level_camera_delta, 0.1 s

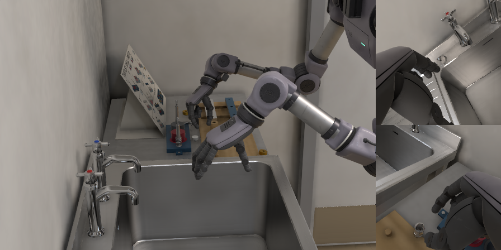R 27 812 1873, 16 94 -30, -92 4 -38, 19, tips 15 23 124, 22 70 126, 5 43 74, -11 40 66, -27 38 60. L 63 630 1188, 0 100 0, 100 0 4, 96, tips 15 12 123, 26 -105 124, 5 -106 125, -16 -106 122, -40 -102 103. Base. Camera 923, -1 40 92, 100 3 0

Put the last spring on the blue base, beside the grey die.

R503519500500500500501t500499500i500500500m500500500r500500500l500500500 L500500500500500500500 B500500500
